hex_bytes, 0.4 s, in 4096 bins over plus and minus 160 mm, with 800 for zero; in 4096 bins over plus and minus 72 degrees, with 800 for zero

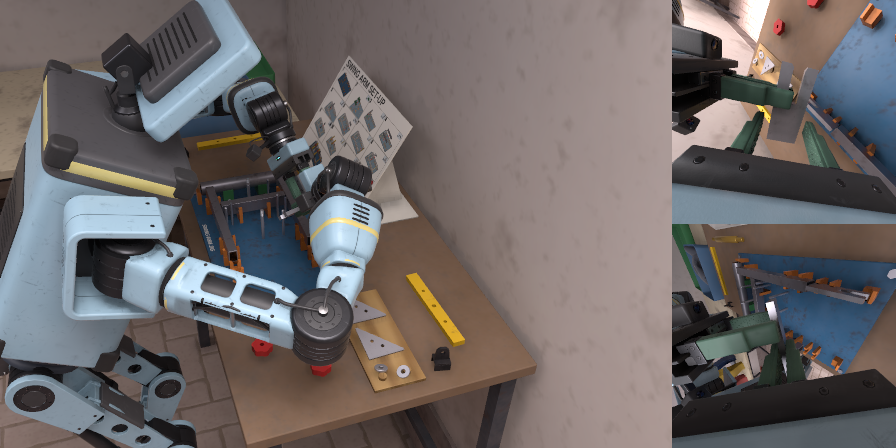R -60 844 1189, -45 71 54, 45 70 -55, 8. L -41 845 1223, 44 71 -55, -45 71 54, 54. Base. Camera 1036, 1 60 80, 100 -2 0

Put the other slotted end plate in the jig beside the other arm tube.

800800800800800800FFF7DA8326897E88067E6814800800800
